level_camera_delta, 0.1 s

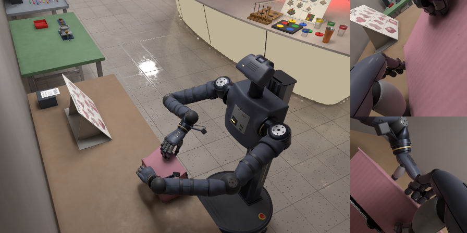R 8 1110 1020, -25 92 -30, -59 -40 -70, 51, tips 16 13 124, 21 80 125, 4 79 125, -12 75 122, -27 77 109. L -98 1194 937, -9 95 31, 49 31 -81, 96, tips 15 9 124, 21 -102 125, 3 -102 126, -13 -103 122, -28 -102 104. Base. Camera 2045, 2 64 77, 100 -3 0

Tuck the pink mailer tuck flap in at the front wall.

R494513498498500502505t499496500i500504500m500504500r500508500l500506500 L500500500500500500499t500500500i500500500m500500500r500500500l500500500 B500500500
